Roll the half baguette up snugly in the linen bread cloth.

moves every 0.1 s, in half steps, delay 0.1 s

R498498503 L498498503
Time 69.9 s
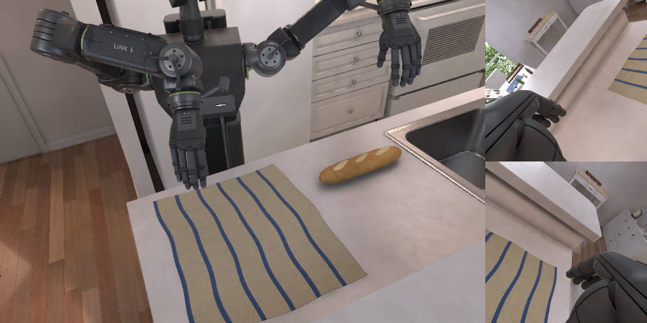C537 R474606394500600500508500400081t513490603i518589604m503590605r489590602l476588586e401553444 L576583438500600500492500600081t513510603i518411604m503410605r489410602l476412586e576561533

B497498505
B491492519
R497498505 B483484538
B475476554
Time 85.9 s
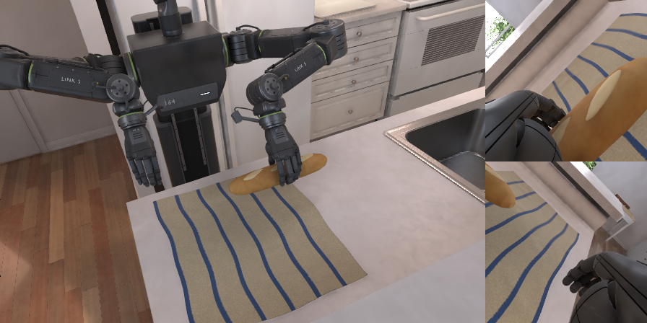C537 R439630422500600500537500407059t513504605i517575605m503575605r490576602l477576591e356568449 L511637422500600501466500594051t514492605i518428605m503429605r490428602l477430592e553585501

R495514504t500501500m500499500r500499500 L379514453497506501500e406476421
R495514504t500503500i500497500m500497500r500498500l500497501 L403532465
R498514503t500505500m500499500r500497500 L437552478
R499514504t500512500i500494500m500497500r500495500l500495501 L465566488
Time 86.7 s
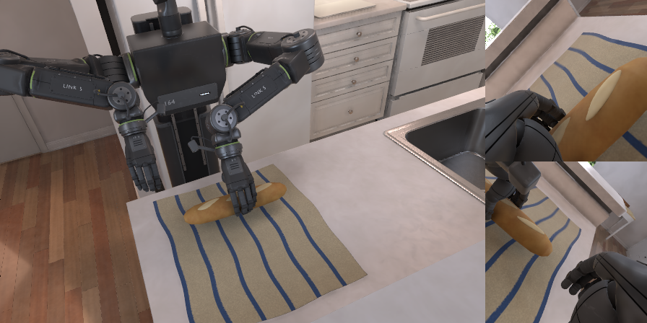C537 R438635422500600500536500407045t513512604i517569605m503570605r490570602l477572592e356570448 L487650412500600500468500595052t514493605i518428605m503428605r490428602l477430592e535586483

R501500503 L501508503500500500500t500501500i500499500r500499500l500498500
Lt500501500i500498500m500498500r500498500l500497500
Lt500501500i500498500m500498500r500497500
Lt500505500i500494500m500494500r500494500l500494499
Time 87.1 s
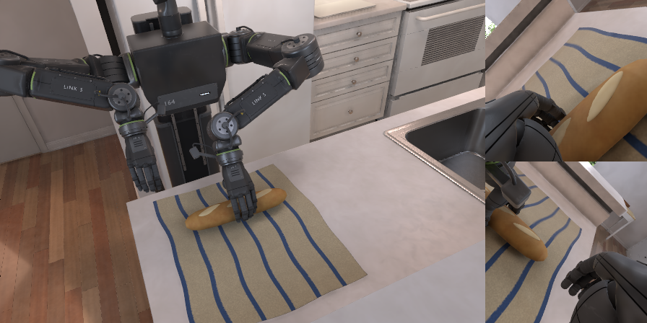C537 R438635422500600500536500407048t513509604i518569605m503570605r490570602l477572592e356570448 L487654412500600500469500595056t514495605i518426605m503427605r489426602l477428592e535589483

Lt499508500i500493500m500493500r500493500l500491498
L501500503t499506500i500495500
hold
hold
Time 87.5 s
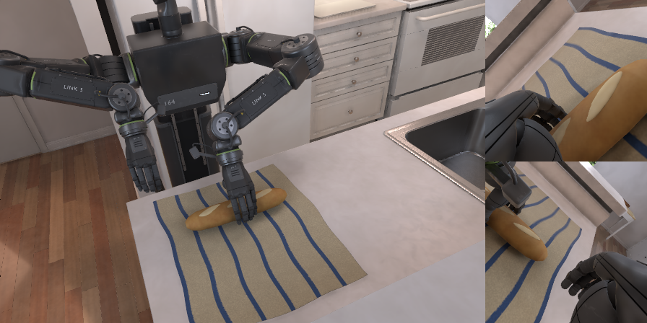C537 R438635422500600500536500407048t513509604i517570605m503570605r490570602l477572592e356570448 L487654412500600500468500595070t513502605i518419605m503420605r489419602l477420590e535589482

Ll500498499
Lt500499500
L501498503
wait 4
R504498505 L505498503
hold
hold
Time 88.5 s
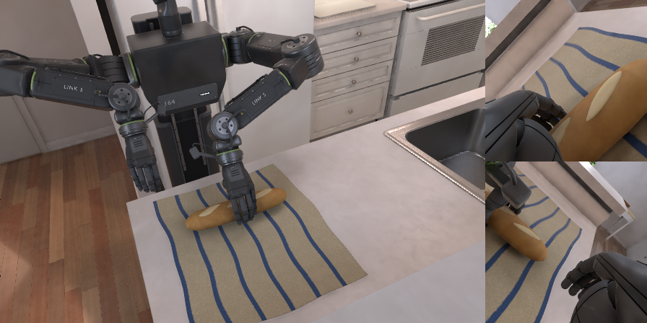C537 R438635422500600500536500407048t513509604i517570605m503570605r490570602l477572592e356570448 L487654412500600500468500595070t513502605i518419605m503419605r489419602l477420590e535589482

hold
hold
hold
L501472503e499478504
L501446506r500502500l499500500
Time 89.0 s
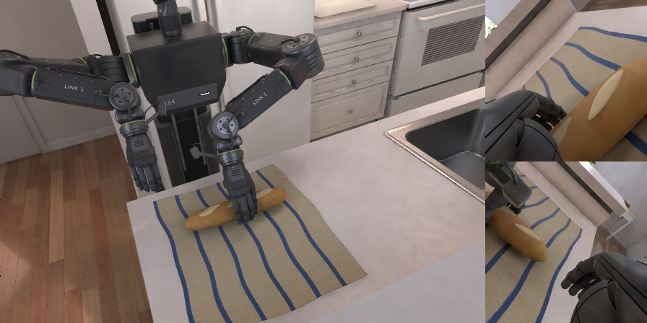C537 R438635422500600500536500407048t513509604i517570605m503570605r490570602l477572592e357570448 L487653412500600500468500595070t513502605i518419605m503419605r489419602l477420590e535588483

R504502505 L508424520t500495500i500503500m500502500
R508506510t500501500r500499500l500499500 L517422539t500498500i500502500r500502500l500502501
R516512516i500499500m500499500 L527444563500498500500t500498500r500503500
R521516519i500499500r500498500 L536470581t500492500i500505500m500503500r500506500l500503501e551470552
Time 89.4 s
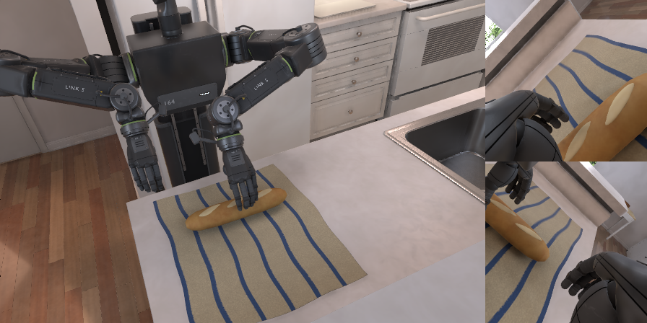C537 R439636423500600500536500407048t513509604i517570605m503570605r490570602l477571592e357570447 L489643415500600500468500595065t513499605i518421605m503421605r489421602l477422591e537583485

R524518521t500505500i500497500m500498500 L542494594500496500500t500496500m500505500r500505500e551468557
R524520521t500502500i500498500m500498500r500498500 L544504601t500496500i500505500m500505500r500505500l500504501e549464563
R523520523t500505500i500497500l500499500 L543508603502496501500t500498500i500504500m500505500r500504500
R521520522t500499500i501500500 L543510603502496501500t500499500i500501500m501500500r500505500l500504500
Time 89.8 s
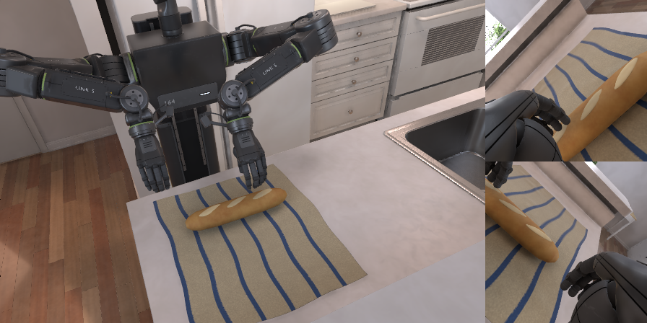C537 R443639426500600500536500407043t513512604i517567605m504568605r490568602l477570592e361570445 L495642429500600499467501594055t513494605i518427605m503426605r489427602l477426592e545577494

R521520522t500499500i500499500m500499500r500499500l500498500 L543510603503496499500t500492500i500504500m500501500r500504500l500503500
R522520520t499500500r500499500l500499500 L544510601503496499500t500497500i500505500m500505500r500504500l500503500
R521518519t500501500m500499500 L540508593503496499500t500497500i500505500m500505500r500503500l500503500
R517516517t500501500m500499500l500499499 L534506582t500498500i500504500m500505500e537502562
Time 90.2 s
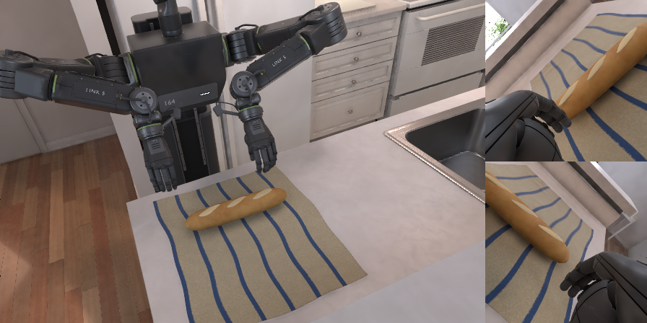C537 R446643429500600500536500407041t512513604i518566605m504567605r490567602l477569592e368570442 L503643446500600499465501594046t513489605i518432605m503430605r489432602l477431592e556577508

R513510514 L522504556t500499500i500501500m501500500e524500543
Lt500493499i500504500m500501500
Rt500499500 L503502514t500499500i500501500
Lt500493499i500505500m500504500
